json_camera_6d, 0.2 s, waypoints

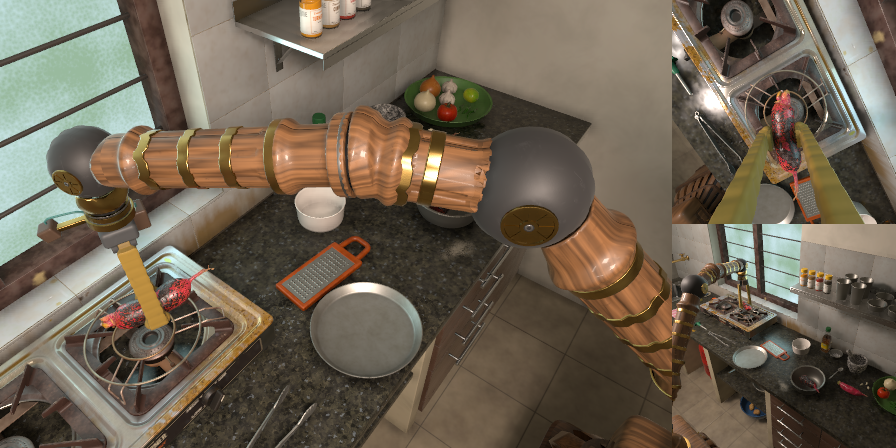R -330 142 894, 0 71 71, -51 -61 61, 43. Camera 947, 0 -71 -71
{"arm": {"position": [-0.330, 0.142, 0.894], "rotation": [-0.862, 0.361, -0.356, -0.508, -0.610, 0.609], "gripper": 0.043}}

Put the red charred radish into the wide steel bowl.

{"arm": {"position": [-0.287, 0.111, 0.902], "rotation": [-0.857, 0.375, -0.353, -0.515, -0.609, 0.604], "gripper": 0.034}}
